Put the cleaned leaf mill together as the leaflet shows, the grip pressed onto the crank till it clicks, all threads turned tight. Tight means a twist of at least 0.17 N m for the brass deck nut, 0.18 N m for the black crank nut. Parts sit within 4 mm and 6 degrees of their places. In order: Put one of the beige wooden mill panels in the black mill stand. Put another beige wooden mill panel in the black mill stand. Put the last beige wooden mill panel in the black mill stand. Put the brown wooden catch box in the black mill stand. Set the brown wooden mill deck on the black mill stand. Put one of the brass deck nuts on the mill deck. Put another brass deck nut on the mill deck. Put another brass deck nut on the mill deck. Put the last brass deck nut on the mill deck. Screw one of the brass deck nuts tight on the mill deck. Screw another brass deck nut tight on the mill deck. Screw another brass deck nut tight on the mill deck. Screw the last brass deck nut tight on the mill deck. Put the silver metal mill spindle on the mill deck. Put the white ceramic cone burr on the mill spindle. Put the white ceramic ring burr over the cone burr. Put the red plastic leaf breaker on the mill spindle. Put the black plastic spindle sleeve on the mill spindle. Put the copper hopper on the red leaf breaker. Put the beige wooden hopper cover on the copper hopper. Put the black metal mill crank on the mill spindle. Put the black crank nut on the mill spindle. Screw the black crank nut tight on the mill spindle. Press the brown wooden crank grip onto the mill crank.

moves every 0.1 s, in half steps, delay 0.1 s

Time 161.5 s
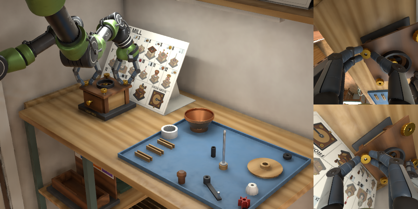C526 R463690698486599494408485464019t500481645i512515646m488518646e435629611 L424690698486599494592515536018t500520645i512484646m488485646e351648638

R500498496502584498500t500511496i500493497m500491497 L502498496500584500500t500493498i500505498m500506498
R499498494500632498500t500509497i500493498m500492498 L501498494500632500500t500492498i500507498m500507498
R499498494500654498500i500495499m500492498 L499498494500654498500i500507498m500507498
R499498492500660498500t500510497i500495499m500492498 L499498494500660498500t500492497
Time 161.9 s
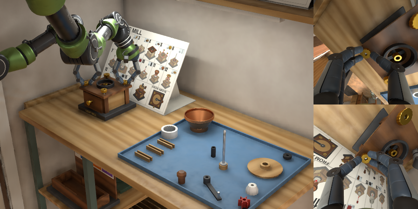C526 R463690698485599502402485516014t500483644i512513645m488515646e435625615 L424690698485599503598516484015t500518645i512486646m488487646e353648641

R499498492498652498500 L499498494498652498500t500490496i500508497m500508497
R499498492498612498500m500493498 L499498494498612498500
R499498494498566498500i500494498 L500498496496566498500
R502498496498530498500 Lt500492498i500507498m500507498
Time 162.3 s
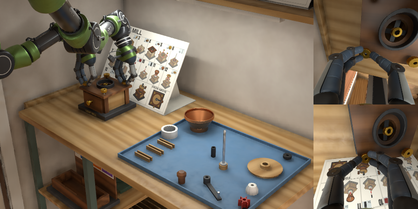C526 R463690698490599511433486573014t500483644i512513645m488515646e437619621 L424690697490599511567515427014t500518644i512486646m488487646e356647644

Lt500494498i500505498m500505498
R502498496
Rt500505498i500497499m500495498
Rm500496498 Lt500496499i500504499m500504499
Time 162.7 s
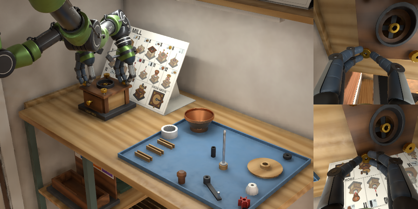C526 R463690698491599510436486576014t500483644i512513645m488515646e437618622 L424690697491599510564514424014t500518644i512486646m488487646e357647645

R500500496500502500500t500501500i500499500m500499500 L502498496500504500500t500499500i500501500m500501500
R500500496500498500500t500499500i500501500m500501500 L502498496502498500500t500501500i500499500m500499500
R500500498500456500500t500498500i500502500m500502500 L502500498502456500500t500502500i500498500m500498500
R502500500500406500500t500497500i500503500m500503500 L502500500502406500500t500503500i500497500m500497500
R502500500500366500500t500496500i500504500m500504500 L502500500500366500500t500504500i500496500m500496500
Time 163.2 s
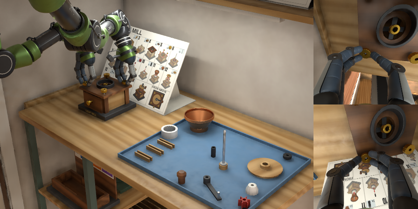C526 R463690698489599509424486564019t500481645i512516646m488518646e437620620 L424690698489599509576515437019t500520645i512483646m488484647e356647644

R502498500500346500500t500500501i500501500m500500501 L502498500500346500500t500497501i500501500m500501500
R500498500500340498500t500506499i500496499m500495499 L502498500502342498500t500497501m500501500
R502498500502348498500t500511497i500492498m500491498 L500498500502348498500t500496500i500503500m500500501
R502498500502386498500t500512496i500491498m500491497 L502498502502386496500t500498499i500501500m500501500
